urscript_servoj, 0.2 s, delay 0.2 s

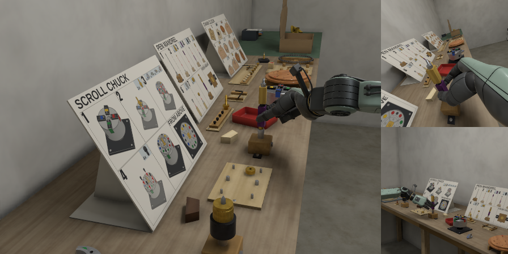R joints 21 1 87 -57 -53 137, 560 -342 109, 72 -38 -58, -47 -89 0, 4, tips 20 40 148, 21 73 149, 8 53 87, -13 48 78. Torso joints 785. Base. Camera 768 598 468, -1 -92 -38, -100 2 -2
servoj([0.3708, 0.0253, 1.5103, -0.9965, -0.9316, 2.3988])
rq_move(246)
set_thumb([0.020, 0.040, 0.148])
set_index([0.021, 0.073, 0.149])
set_middle([0.008, 0.053, 0.087])
set_ring([-0.013, 0.048, 0.078])
set_torso([0.785])
set_base([0.000, 0.000, 0.0000])

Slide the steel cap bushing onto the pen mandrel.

rq_move(255)
set_thumb([0.021, 0.057, 0.144])
set_index([0.024, 0.058, 0.145])
set_middle([0.008, 0.053, 0.082])
set_ring([-0.013, 0.048, 0.073])
set_base([0.000, 0.000, 0.0001])
